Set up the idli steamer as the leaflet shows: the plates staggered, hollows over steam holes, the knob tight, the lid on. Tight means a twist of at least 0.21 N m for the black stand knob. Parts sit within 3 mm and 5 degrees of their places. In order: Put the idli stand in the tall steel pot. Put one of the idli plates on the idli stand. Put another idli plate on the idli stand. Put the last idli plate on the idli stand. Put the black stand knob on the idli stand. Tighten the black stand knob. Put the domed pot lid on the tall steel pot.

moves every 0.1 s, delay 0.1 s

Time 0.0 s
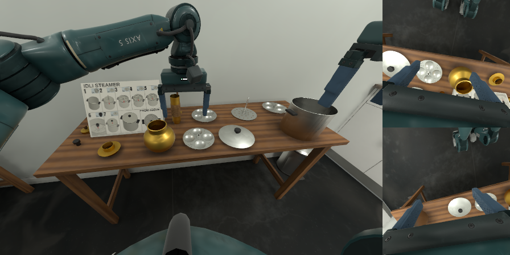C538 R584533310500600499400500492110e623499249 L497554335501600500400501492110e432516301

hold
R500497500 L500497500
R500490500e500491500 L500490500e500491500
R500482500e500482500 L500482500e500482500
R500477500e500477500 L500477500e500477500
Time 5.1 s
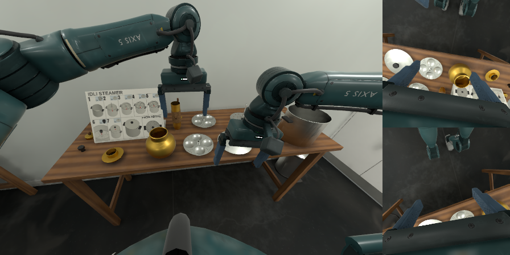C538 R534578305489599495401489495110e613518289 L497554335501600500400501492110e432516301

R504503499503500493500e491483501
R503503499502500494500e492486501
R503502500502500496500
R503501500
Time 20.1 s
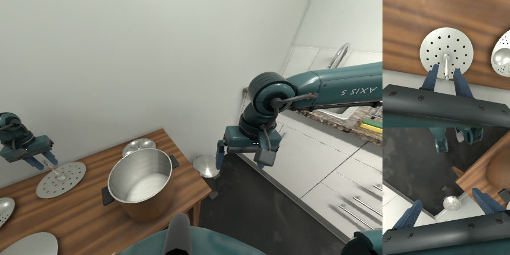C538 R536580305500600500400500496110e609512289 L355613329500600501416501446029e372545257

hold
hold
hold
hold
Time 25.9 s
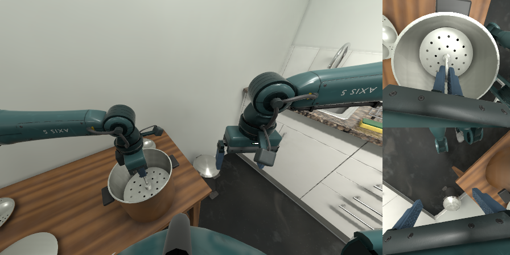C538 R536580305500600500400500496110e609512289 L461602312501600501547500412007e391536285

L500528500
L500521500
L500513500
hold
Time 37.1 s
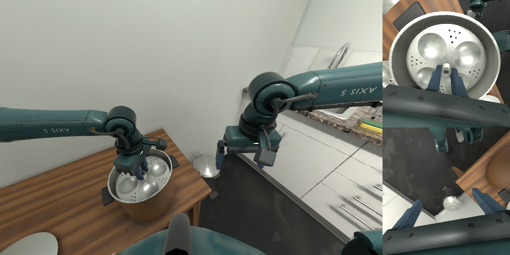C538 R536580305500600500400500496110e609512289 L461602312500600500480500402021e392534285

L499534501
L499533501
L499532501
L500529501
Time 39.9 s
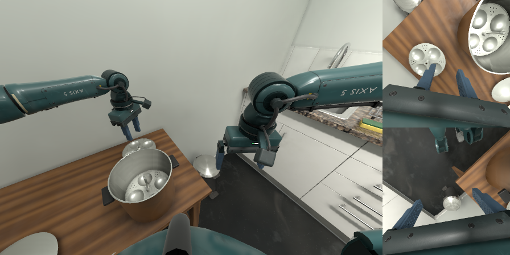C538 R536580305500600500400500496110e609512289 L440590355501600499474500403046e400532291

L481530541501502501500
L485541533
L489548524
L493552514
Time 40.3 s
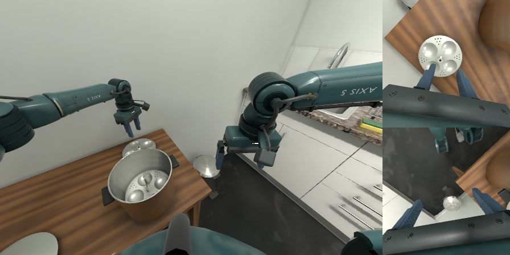C538 R536580305500600500400500496110e609512289 L434605368500600499473499404046e410541298

L497551507
L499540502
L500527500
L500513500
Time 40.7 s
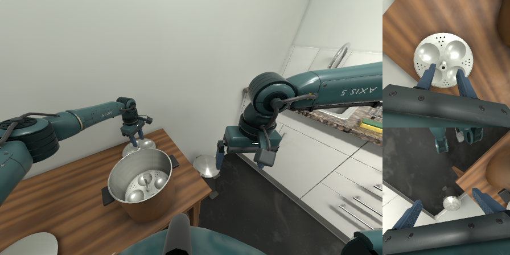C538 R536580305500600500400500496110e609512289 L433621370500600500473500404046e413549299

hold
L500500501
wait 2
L495502503
L490505505
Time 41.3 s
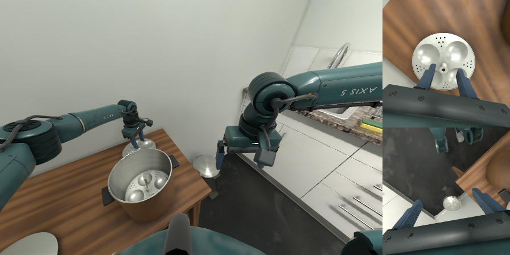C538 R536580305500600500400500496110e609512289 L433623370500600500473500404046e414551300

L491511505500500499500
L495515504
L497518502
L499517501
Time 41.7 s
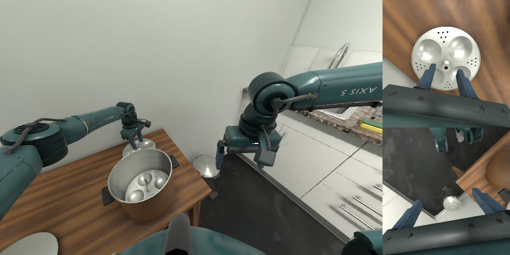C538 R536580305500600500400500496110e609512289 L429628372501600500473500404046e417555300

L500516500
L500513500
hold
hold
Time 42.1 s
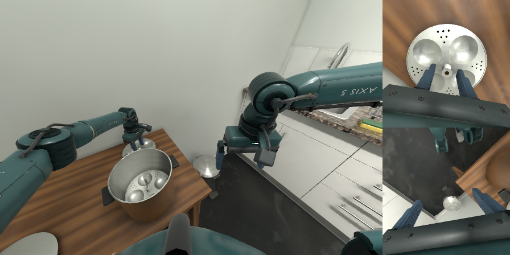C538 R536580305500600500400500496110e609512289 L429634372501600500473500404046e420558301

L500500500501500500500
L500500500501500500460
L500500500500500500460
L500500501500500500460
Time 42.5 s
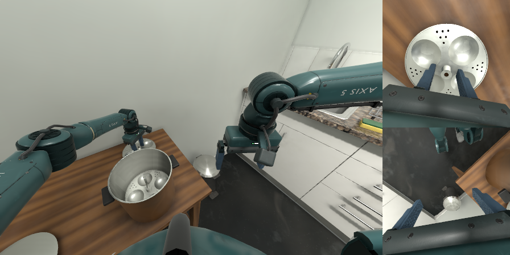C538 R536580305500600500400500496110e609512289 L429634372501600501473501404041e419558300

L500500500500500500464
hold
hold
hold
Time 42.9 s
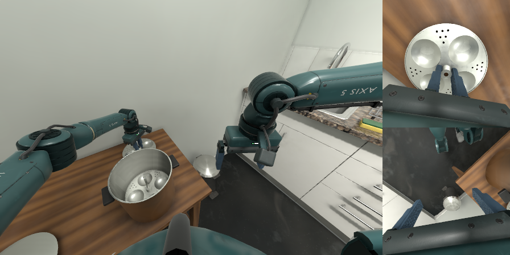C538 R536580305500600500400500496110e609512289 L429634372501600501473501404021e419558300

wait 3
L500490500
L500479500
L500463501
L501453500
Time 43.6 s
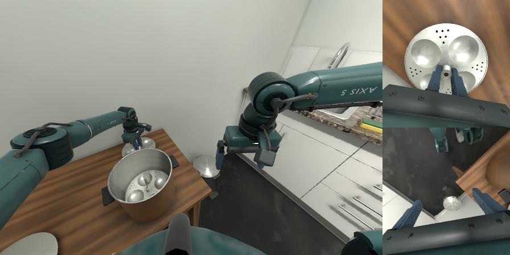C538 R536580305500600500400500496110e609512289 L429630372500600501473501404021e417555300

L500446500
L501445498e489468498
L503444494
L506448488
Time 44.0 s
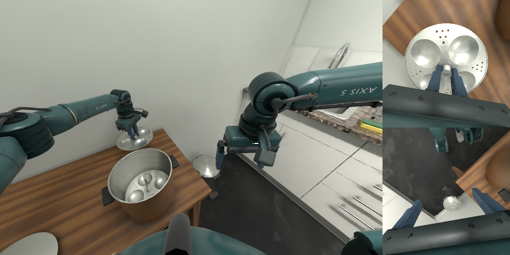C538 R536580305500600500400500496110e609512289 L430606372500600501473501404021e410540298

L509455481500504500500
L512464476499508500500
L513475474499513500500
L514483474499517500500
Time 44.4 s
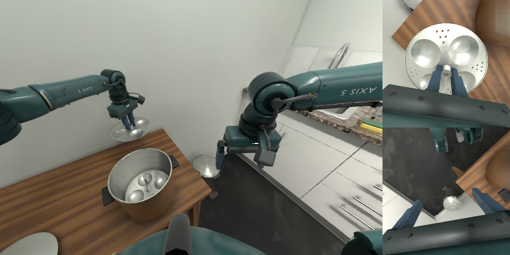C538 R536580305500600500400500496110e609512289 L434588364500600501465501406021e403532293

L515489471499519500500
L517492467499520499500
L519494464500520499500
L520496462500519500500
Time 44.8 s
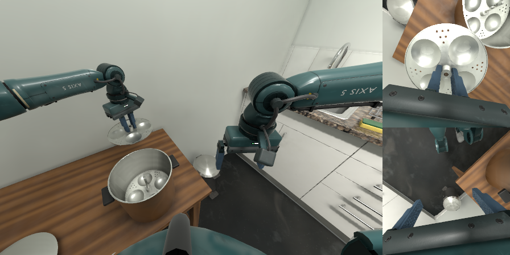C538 R536580305500600500400500496110e609512289 L439584353500600501444501417021e398530289

L521497460499520500500e489494489
L520497460499520500500
L520497460499519500500
L520497460499519500500
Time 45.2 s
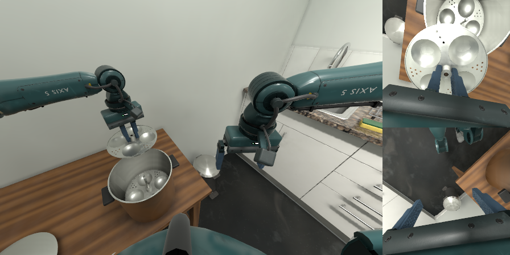C538 R536580305500600500400500496110e609512289 L449582334500600501420501440021e392528284

L521497461499519499500
L520497462499519499500
L517500466499517500500
L514505473500514500500
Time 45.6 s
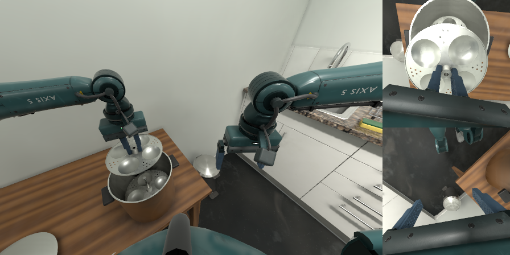C538 R536580305500600500400500496110e609512289 L457581318500600500407501463021e391527282

L509512484500508500500e502501502
L504516492499503500500
L501511497
hold
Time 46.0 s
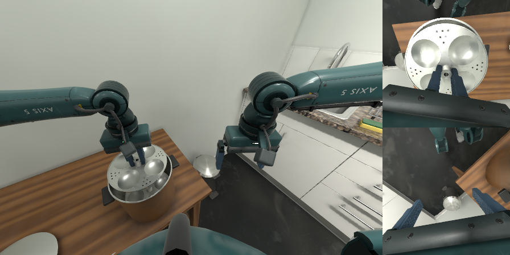C538 R536580305500600500400500496110e609512289 L460586312500600500404500473021e391528283

hold
hold
L500508501501499500500
L500517501501498499500
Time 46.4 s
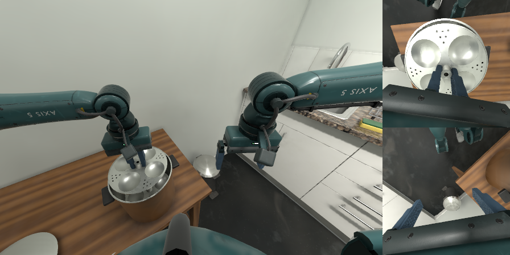C538 R536580305500600500400500496110e609512289 L460587312500600500404500473021e391529283

L500524500
L500525500501499500500
L500521499
L501515500
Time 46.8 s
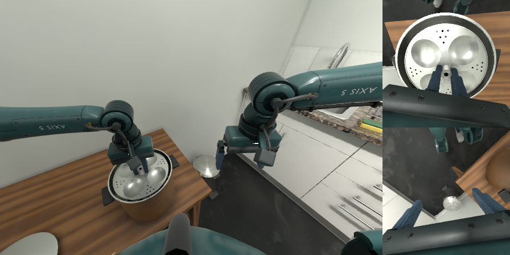C538 R536580305500600500400500496110e609512289 L460598312501600501404501471021e391534284

L500512500
L500515500
L500522500
L500529500
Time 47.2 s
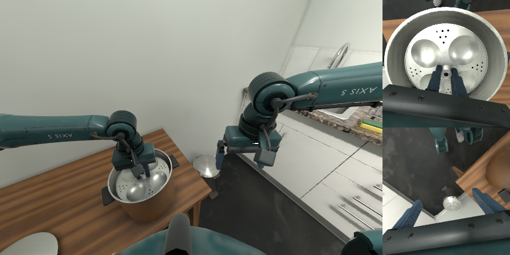C538 R536580305500600500400500496110e609512289 L461605312500600501404501471021e391538285

L500531500e502511503
L500527500
L500520500
L500512500
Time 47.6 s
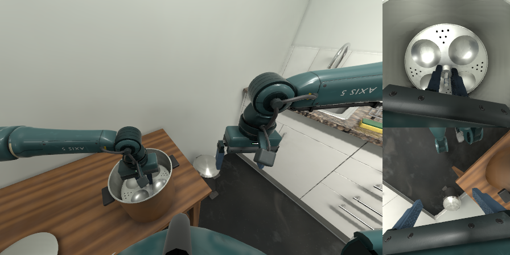C538 R536580305500600500400500496110e609512289 L461617312500600501404501471021e392543286

L500505500
hold
hold
L500500500500500500525
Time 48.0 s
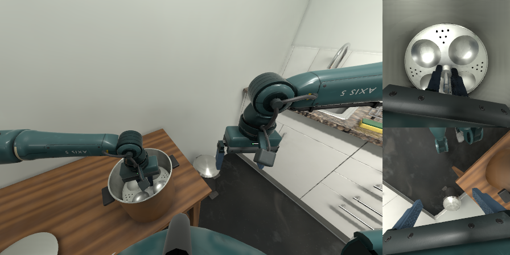C538 R536580305500600500400500496110e609512289 L461618312500600501404501471021e392543286

L500499500
L500491500
L500480500
L500466501
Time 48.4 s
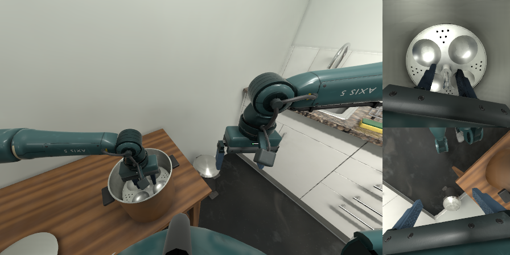C538 R536580305500600500400500496110e609512289 L461614312500600502404501471046e392542286

L500456500
L500448500
L498448500500498500510
L492455500500492500500e493477489
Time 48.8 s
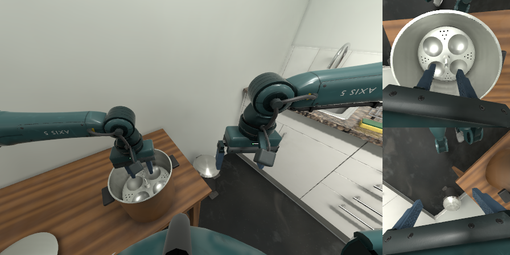C538 R536580305500600500400500496110e609512289 L461597312501600502404501471046e391535284

L483466498500482500500
L475481497500469501500
L470494496499460501500
L466500496499455500500
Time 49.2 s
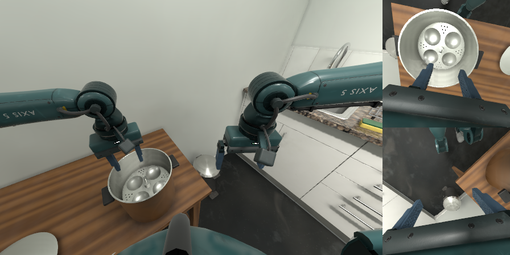C538 R536580305500600500400500496110e609512289 L451584311500600502424501435056e384528276

L464501495500454500500
L463501495500453501500e481501470
L464502495499454501500
L464501495499453501500
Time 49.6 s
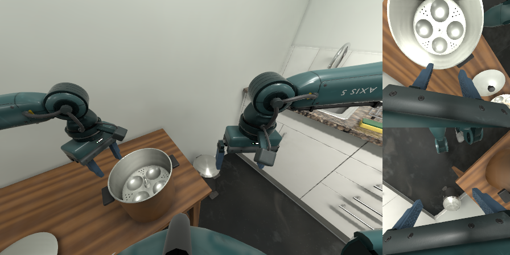C538 R536580305500600500400500496110e609512289 L436585309499600500481500402056e376530263

L463501495500454501500
L463501495500454501500
L464502495500454500500
L464502495500454500500
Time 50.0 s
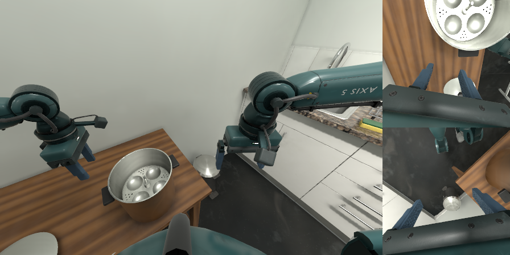C538 R536580305500600500400500496110e609512289 L420585307499600499547500412056e371534251

L464501496500454500500
L464501495500454501500
L464501495500455501500
L463501496500453501500
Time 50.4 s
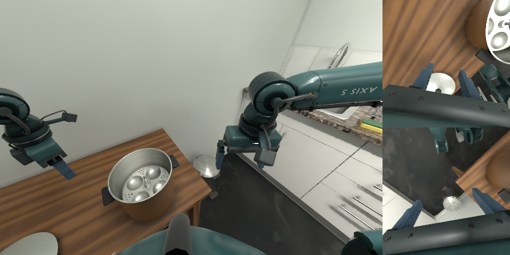C538 R536580305500600500400500496110e609512289 L405586305500600499592500460056e368538240

L464501496500454501500
L466502496500456501500
L469501496501460501500
L476501497501469501500
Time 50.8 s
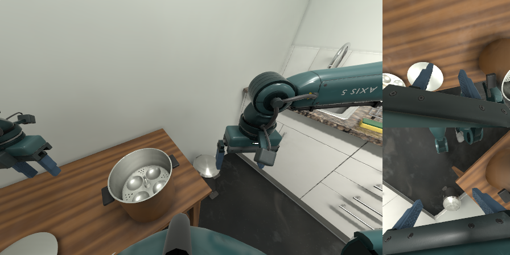C538 R536580305500600500400500496110e609512289 L392586303500600499599500516056e367540233

L484501498500480501500
L492500499500490500500
hold
hold
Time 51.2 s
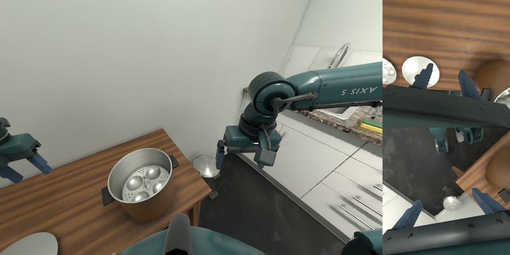C538 R536580305500600500400500496110e609512289 L386586302500600500591500541056e367541230

L500500500
hold
B499503501
B498507504
B496511507
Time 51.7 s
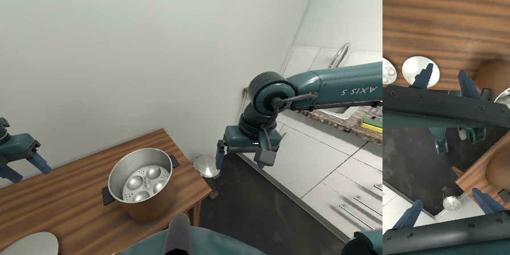C538 R536580305500600500400500495110e609512289 L386586302500600500591500541056e367541229

B495516509
B493521511
B492524514
B491528516
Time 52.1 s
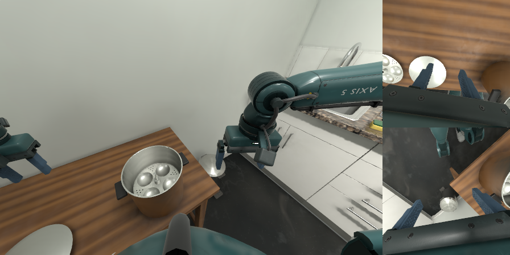C538 R536580305500600500400500496110e609512289 L386586302500600500591500541056e367541229

B490531518
B489533519
B488536521
B488538521
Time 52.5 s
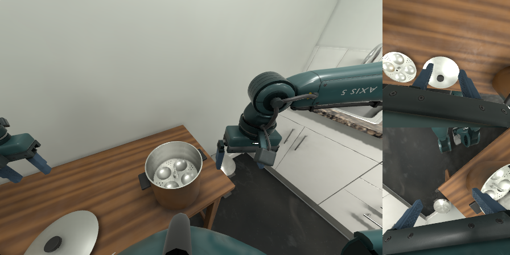C538 R536580305500600500400500496110e609512289 L386586302500600500591500541056e367541230

B488538522
B487538522
B487538522
B488537521
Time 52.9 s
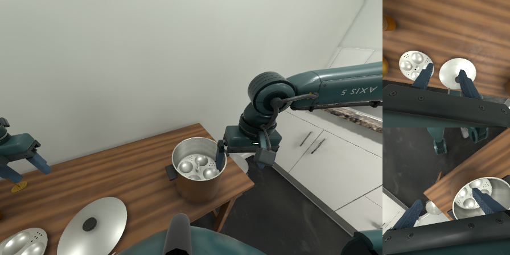C538 R536580305500600500400500496110e609512289 L386586302500600500591500541056e367541230

B488536521
B489534520
B490531518
B491528516
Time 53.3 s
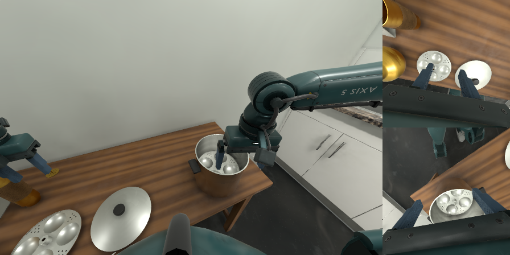C538 R536580305500600500400500496110e609512289 L386587302500600500591499541056e368541230

B492525514
B493521512
B495516509
B496511507
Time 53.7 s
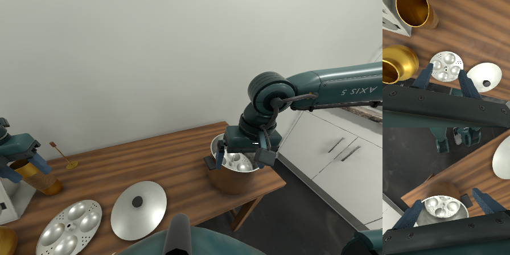C538 R536580305500600500400500496110e609512289 L386587302500600500591499541056e368541230

B498507504
hold
B500503501
B500507504
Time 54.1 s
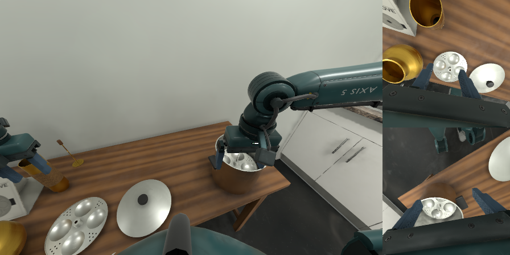C538 R536580305500600500400500496110e609512289 L386586302500600500591500541056e367541229

B499512507
B499517509
B499521511
B499525513
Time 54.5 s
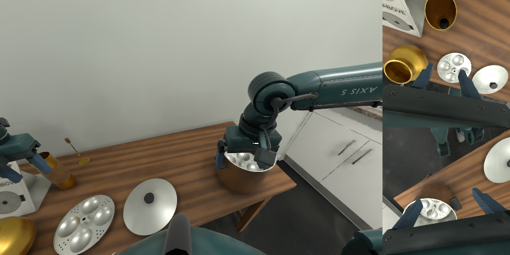C538 R536580305500600500400500496110e609512289 L386586302500600500591500541056e367541230

B498528515
B498531516
B498534518
B498536519
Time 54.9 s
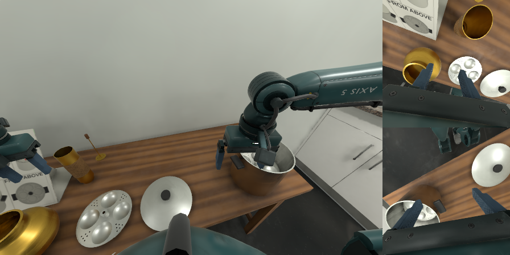C538 R536580305500600500400500496110e611512289 L386586302500600500591500541056e369541231

B498537520
B498538520
B498539521
B498539521
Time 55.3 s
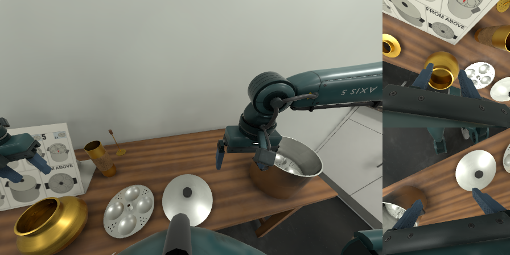C538 R536580305500600500400500496110e609512289 L386586302500600500591500541056e367541230

B498538521
B498537520
B498535519
B498533518
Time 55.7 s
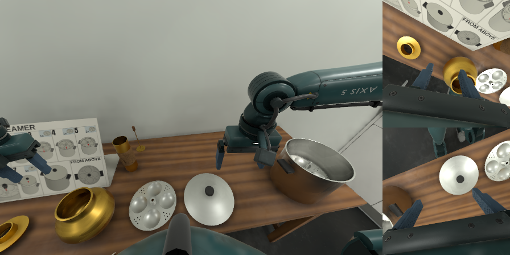C538 R536580305500600500400500496110e609512289 L386586302500600500591500541056e367541230

B498530516
B498527515
B499524513
B499520511
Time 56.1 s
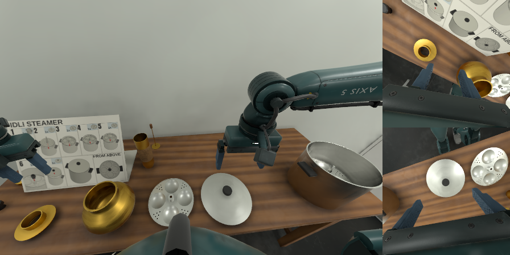C538 R536580305500600500400500496110e609512289 L386586302500600500591500541056e367541230

B499516508
B499511506
B500506504
hold
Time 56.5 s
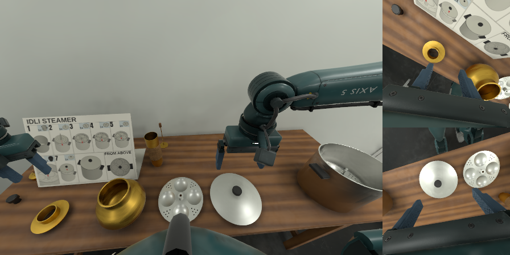C538 R536580305500600500400500496110e609512289 L386587302500600500591499541056e368541230

hold
hold
hold
hold
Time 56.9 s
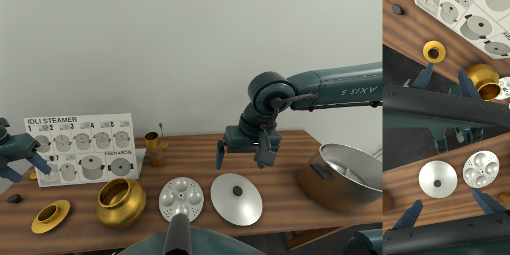C538 R536580305500600500400500496110e609512289 L386586302500600500591500541056e367541230

R493506500500500500460 L496502500500497500500
R485513501500500500460 L492504500500494500500
R474522502500501500460 L486508501500489500500
R466528502500501500460 L481510501500485500500
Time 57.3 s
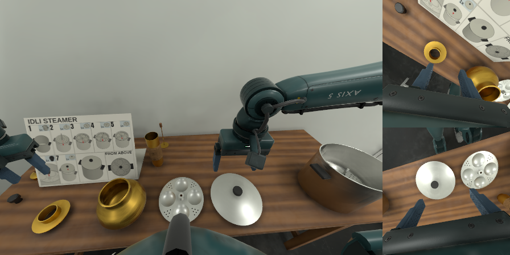C538 R530585305500600500400500496090e603512295 L383588302500600500587500549056e367541229

R461533502500500500460 L478511501500483500500
R459534502500500500465e452508529 L477511500500482500500
R458535502500501500500e450512527 L477512501500482500500
R458535502e451516523 L477512501500482501500
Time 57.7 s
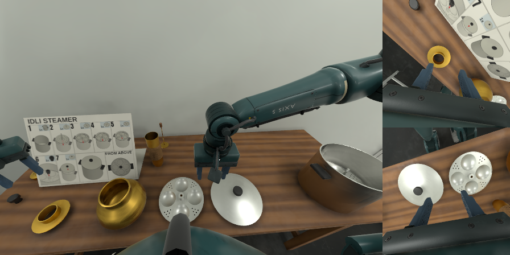C538 R514599306501600500400501497054e583516307 L373593302501600500572499569056e367542227

R458535502500501501500e452519519 L477511501500482501500
R459536502 L477511501500481500500
R464536502 L477511501500481500500
R472536502 L477512501500482501500
